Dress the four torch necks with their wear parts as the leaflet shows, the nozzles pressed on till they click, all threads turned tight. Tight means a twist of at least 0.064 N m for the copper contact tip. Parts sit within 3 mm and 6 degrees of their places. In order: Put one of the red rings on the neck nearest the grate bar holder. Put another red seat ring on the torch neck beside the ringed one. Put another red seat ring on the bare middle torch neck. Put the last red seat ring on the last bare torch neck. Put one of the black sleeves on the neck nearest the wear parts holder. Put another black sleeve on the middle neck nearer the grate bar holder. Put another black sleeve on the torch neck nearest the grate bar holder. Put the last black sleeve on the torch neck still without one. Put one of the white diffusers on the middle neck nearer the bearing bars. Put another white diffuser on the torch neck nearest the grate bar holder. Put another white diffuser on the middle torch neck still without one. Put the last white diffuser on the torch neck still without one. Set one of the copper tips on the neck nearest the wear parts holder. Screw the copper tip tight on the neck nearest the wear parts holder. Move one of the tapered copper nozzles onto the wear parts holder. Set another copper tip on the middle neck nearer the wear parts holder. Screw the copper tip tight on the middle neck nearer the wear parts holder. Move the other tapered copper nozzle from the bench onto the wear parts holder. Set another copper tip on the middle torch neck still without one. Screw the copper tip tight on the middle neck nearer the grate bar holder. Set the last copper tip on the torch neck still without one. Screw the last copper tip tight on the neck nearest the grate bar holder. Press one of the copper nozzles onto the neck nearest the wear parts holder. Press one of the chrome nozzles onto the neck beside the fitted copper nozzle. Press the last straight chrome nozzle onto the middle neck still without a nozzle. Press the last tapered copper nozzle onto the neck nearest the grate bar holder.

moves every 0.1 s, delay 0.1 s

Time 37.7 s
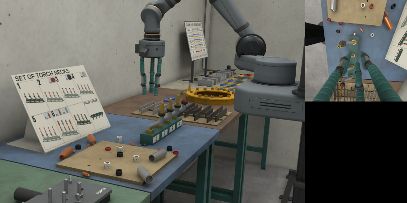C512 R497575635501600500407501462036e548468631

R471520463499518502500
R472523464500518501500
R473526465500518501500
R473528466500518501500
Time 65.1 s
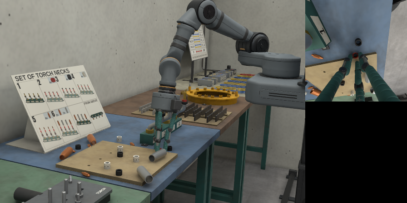C512 R510618598491598480599511510024e543496629

hold
hold
hold
R501493500
R501484502
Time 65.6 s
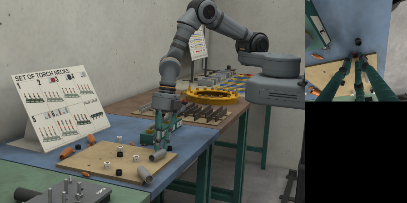C512 R510618598491598480599511510024e543496629

R501474506503501498500
R502469508507502495500
R501468509512503492500
R500468510515504490500
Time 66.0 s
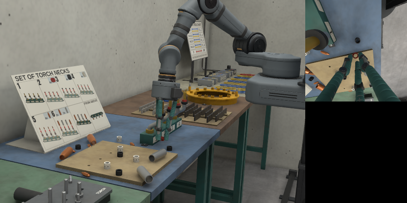C512 R511606600495599485599506509024e544487629

R499468511517504490500
R499467512518504491500
R499467512518505492500
R499467511517505492500
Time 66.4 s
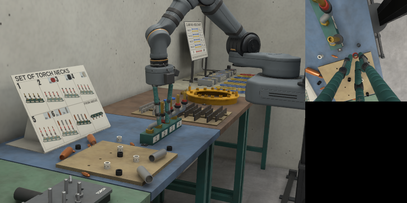C512 R510592605510599508599490503024e541480623

R499467512517504492500
R499468514518504492500
R498473519518504492500
R497480524517503492500
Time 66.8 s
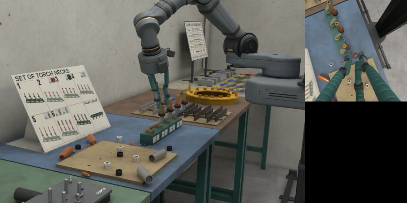C512 R510577610523593530597478492024e538479615

R497488525515503493500
R497494522512502495500
R498498517509501497500
R499500510505501498500
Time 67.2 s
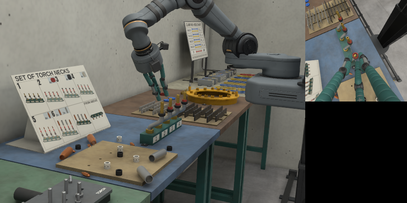C512 R509573620533583545594471484024e532483611

R499501504
R500501502501500500500
R500500501
hold
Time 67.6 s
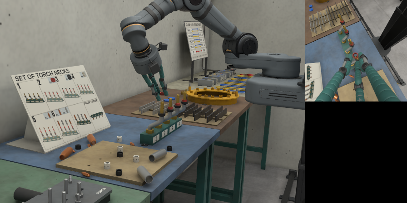C512 R509573622534581548594471482024e530485610

hold
hold
R500507500
R501514500
R501516500
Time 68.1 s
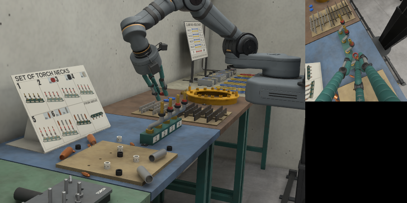C512 R509574622534581548594471482024e530486610

R500515500
R500516500
R500517500
R500520500e496514501
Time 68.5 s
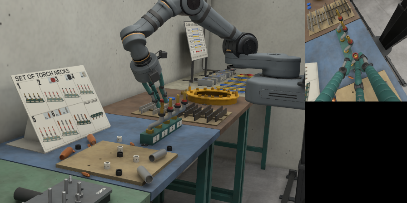C512 R509581622534581548594471482024e528489609

R500523500
R500519500
R500512500
R501506500
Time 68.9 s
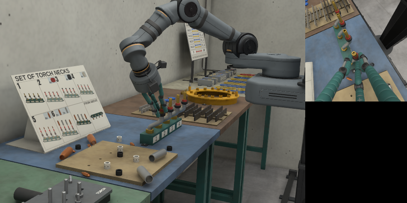C512 R509590622534580548594471482024e526495609

hold
hold
R500503500500500500517
hold
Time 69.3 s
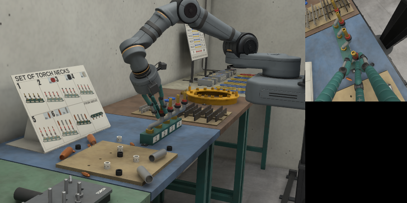C512 R509590622534581548594471482024e525496609

hold
hold
R500501500
hold
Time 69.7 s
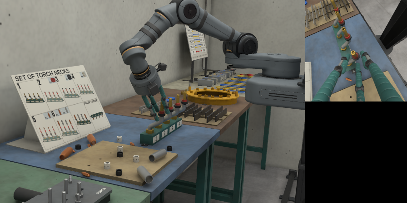C512 R509591622535580548594470482041e525496609

hold
hold
R500492500
R500483500499500501500
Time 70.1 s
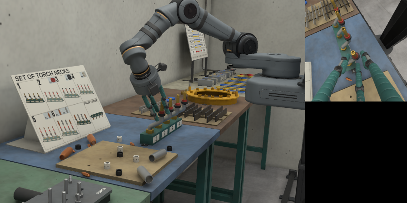C512 R509591622534581548594471482041e525496609

R500470500498501503500
R500460500497503504494
R497460496495503505500
R493468490495504505500
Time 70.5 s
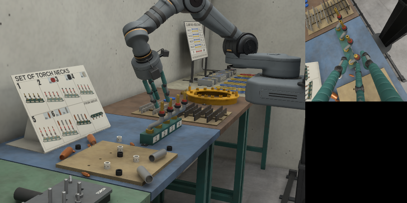C512 R509577622531584544595475481038e530487612

R485482479495504506500
R477496468494504507500
R473508460493505507500
R470516457492506508500
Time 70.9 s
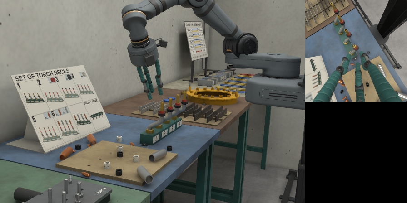C512 R501571611524591535596483477035e533482612

R470523459491506509500
R472529461490505509500
R474534464490505509500
R475538466490506509500
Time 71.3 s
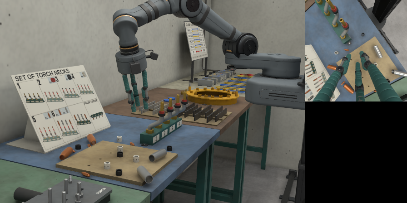C512 R489581594516596521595491471035e527491606

R478542469489506509500
R480543473489506509500e496526504
R483537478490505508500
R487530483492504506500
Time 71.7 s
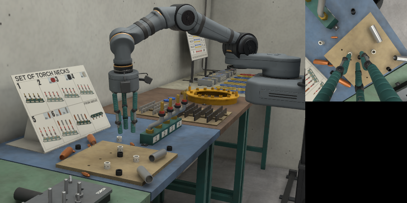C512 R479599582505600507593498463035e523502604

R491521487494503504500
R495513492496501503500
R497506497
hold
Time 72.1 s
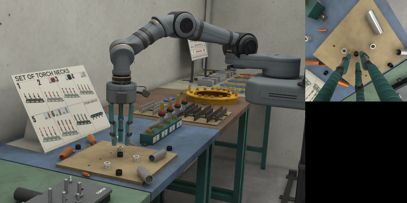C512 R476607577501600501592500460035e522508604

hold
hold
hold
R500507500
R500514500
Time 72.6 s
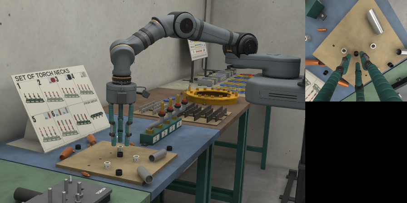C512 R476607577500600500592500460035e522508604

R500519499500501500500
R500520499
R500516500
R500510501
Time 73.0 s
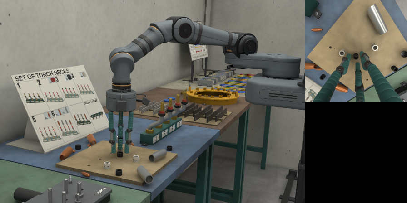C512 R476614577500600500591500459035e521513603

hold
R500501500
hold
hold
R500500500500500500480
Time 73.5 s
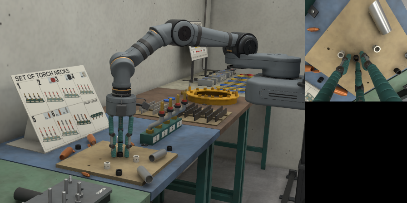C512 R476617577500600500591500459035e521515603

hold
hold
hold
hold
